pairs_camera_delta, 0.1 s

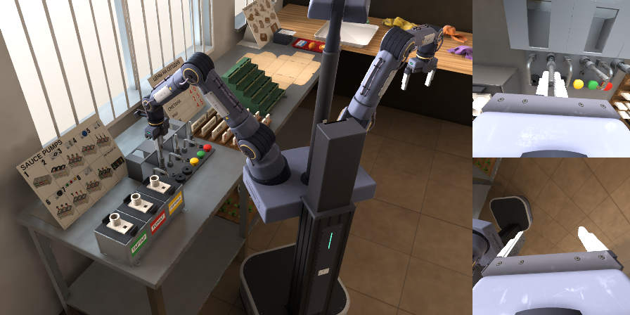R 771 -312 1783, 0 79 62, 95 -19 24, 110. L -330 -48 1795, 0 78 62, 46 -55 70, 11. Base. Camera 1232, 0 -79 -62

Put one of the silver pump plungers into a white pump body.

R: position x=+0 y=+0 z=+0 rotation rx=+0.1 ry=+0.0 rz=+0.0 | L: position x=-4 y=-29 z=-33 rotation rx=+0.0 ry=+0.1 rz=-0.1 grip=-11 | base forward=+0 left=+0 turn_left=+0.0
